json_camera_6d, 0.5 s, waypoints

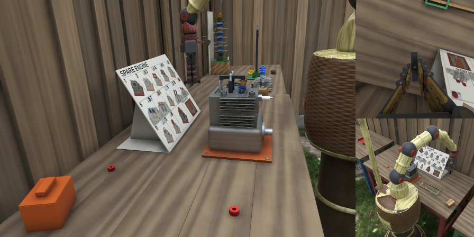R 68 -188 1271, 7 94 33, 0 33 -94, 15. Base. Camera 381, -7 -94 -33
{"arm": {"position": [0.068, -0.188, 1.271], "rotation": [0.998, -0.064, -0.021, 0.001, 0.333, -0.943], "gripper": 0.015}, "base": [0.000, 0.000, 0.000]}

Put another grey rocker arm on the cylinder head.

{"arm": {"position": [0.133, -0.196, 1.075], "rotation": [0.990, -0.027, -0.142, -0.125, 0.334, -0.934], "gripper": 0.009}, "base": [0.000, 0.000, 0.000]}
